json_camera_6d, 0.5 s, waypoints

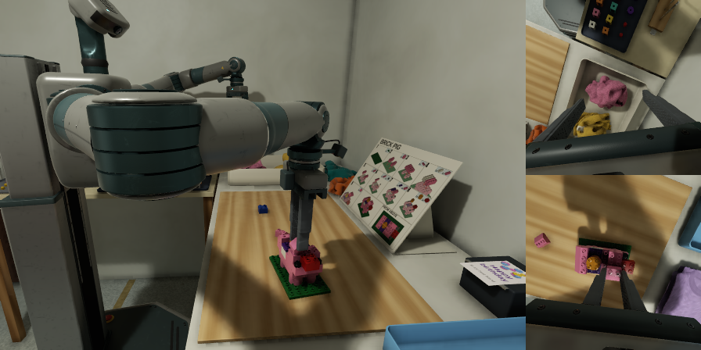R 79 142 619, -2 96 27, 25 27 -93, 30. L -128 -270 1410, -1 96 28, -59 -23 77, 128. Base. Camera 429, 2 -96 -28
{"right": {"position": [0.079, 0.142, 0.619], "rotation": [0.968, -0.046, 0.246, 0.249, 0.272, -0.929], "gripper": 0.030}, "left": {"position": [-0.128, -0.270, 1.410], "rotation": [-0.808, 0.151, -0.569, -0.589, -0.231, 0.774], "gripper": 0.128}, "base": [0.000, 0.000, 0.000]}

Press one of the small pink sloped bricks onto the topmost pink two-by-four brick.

{"right": {"position": [0.075, 0.147, 0.621], "rotation": [0.968, -0.055, 0.244, 0.249, 0.277, -0.928], "gripper": 0.018}, "left": {"position": [-0.128, -0.270, 1.409], "rotation": [-0.808, 0.151, -0.570, -0.589, -0.231, 0.775], "gripper": 0.128}, "base": [0.000, 0.000, 0.000]}
